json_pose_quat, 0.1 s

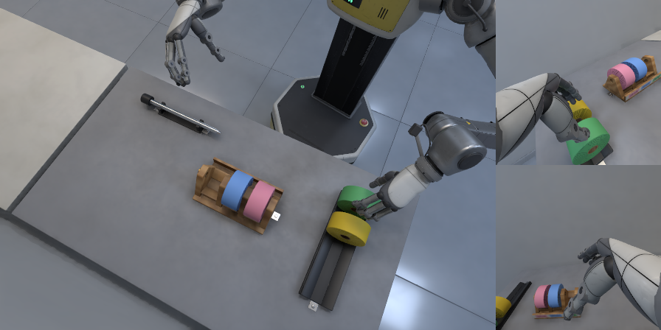R 639 -190 1124, 22 71 -67, 98 -12 19, 104, tips 9 -10 133, 25 112 135, 7 113 135, -11 113 131. L 605 297 951, 9 -34 -94, -99 4 -10, 61, tips 12 -12 134, 25 -90 135, 7 -90 136, -12 -90 131. Base. Camera 985 186 1734, -31 -22 -92, -59 81 1
{"right": {"position": [0.639, -0.190, 1.124], "rotation": [0.199, -0.659, -0.633, -0.354], "gripper": 0.104, "thumb": [0.009, -0.010, 0.133], "index": [0.025, 0.112, 0.135], "middle": [0.007, 0.113, 0.135], "ring": [-0.011, 0.113, 0.131]}, "left": {"position": [0.605, 0.297, 0.951], "rotation": [0.088, 0.677, -0.714, 0.156], "gripper": 0.061, "thumb": [0.012, -0.012, 0.134], "index": [0.025, -0.090, 0.135], "middle": [0.007, -0.090, 0.136], "ring": [-0.012, -0.090, 0.131]}, "base": [0.000, 0.000, 0.000]}

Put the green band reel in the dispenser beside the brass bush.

{"right": {"rotation": [0.198, -0.660, -0.633, -0.354]}, "left": {"position": [0.591, 0.329, 0.949], "rotation": [0.128, 0.720, -0.661, 0.168], "thumb": [0.012, -0.013, 0.134], "index": [0.024, -0.089, 0.135], "ring": [-0.012, -0.091, 0.131]}}
